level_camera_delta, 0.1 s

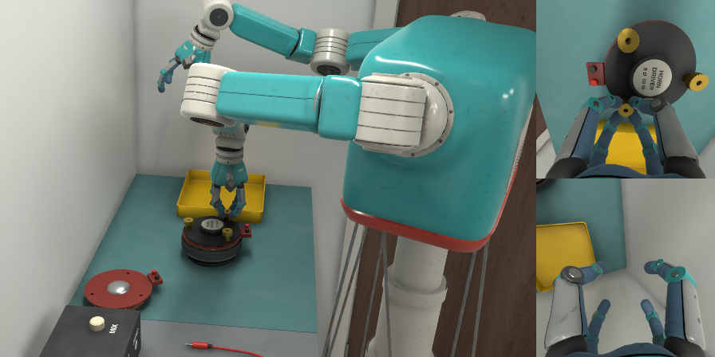R -181 502 1480, -41 91 8, -55 -32 77, 70, tips 0 -42 124, 41 0 123, 0 42 123, -42 0 123. L -43 711 1286, 0 100 0, -64 0 -77, 16, tips 0 15 123, 15 0 123, 0 -15 123, -15 0 123. Base. Camera 801, 3 44 90, 100 -7 0

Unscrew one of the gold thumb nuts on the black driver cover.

R500500500500500500499i500500499m500500499r500500499 L500499499500483500486t500499499i499500499m500501499r501500499 B500500500
